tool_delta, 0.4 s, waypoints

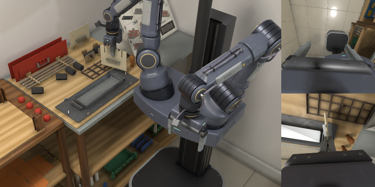R -122 1031 1543, 0 100 0, 42 0 91, 3. L 168 902 833, 0 100 0, -77 0 64, 110. Base. Camera 1178, 1 64 76, 100 -2 0

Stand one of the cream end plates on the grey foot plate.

R453470508500499531497 L500499500500500500500
